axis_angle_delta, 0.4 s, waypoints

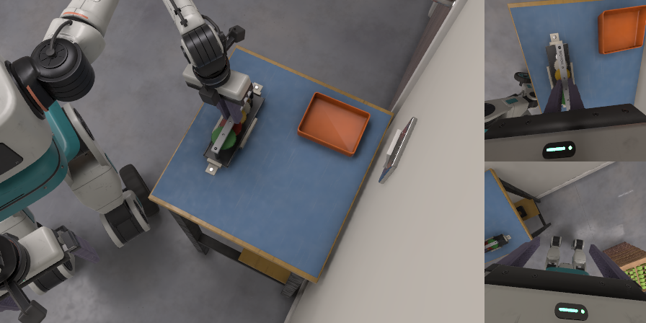R 367 62 1099, 0 0 -100, 0 -100 0, 128. L 196 494 881, 16 9 -98, 84 50 18, 15. Base. Camera 616 292 1950, -28 14 -95, 53 85 -3

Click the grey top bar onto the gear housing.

right position: 0.0 0.0 0.0
left position: 0.0 0.0 0.2; rotation: -0.95 0.30 -0.07 0.1; gripper: 0.0
base: 0.0 0.0 0.0
